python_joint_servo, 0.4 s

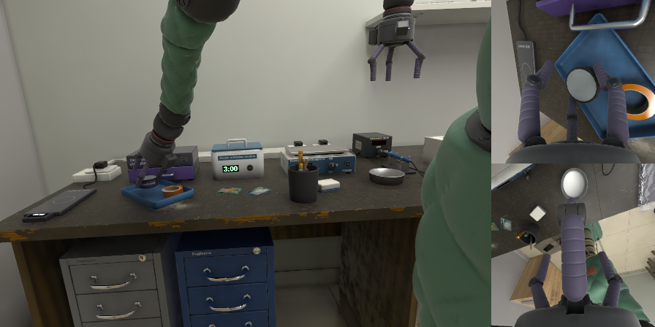R joints -7 32 6 88 -23 59 20, 576 -153 296, 0 0 -100, 0 -100 0, 102. L joints 24 63 19 40 104 -28 47, 752 529 57, 44 46 -77, 35 -88 -32, 68. Torso joints 265. Camera -85 401 272, 95 -21 -23, -22 -97 -5
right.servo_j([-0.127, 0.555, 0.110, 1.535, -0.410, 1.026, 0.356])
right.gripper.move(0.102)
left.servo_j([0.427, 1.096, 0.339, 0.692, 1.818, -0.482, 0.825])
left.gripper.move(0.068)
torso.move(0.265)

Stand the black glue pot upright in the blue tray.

left.servo_j([0.439, 1.154, 0.350, 0.637, 1.767, -0.462, 0.867])
left.gripper.move(0.058)
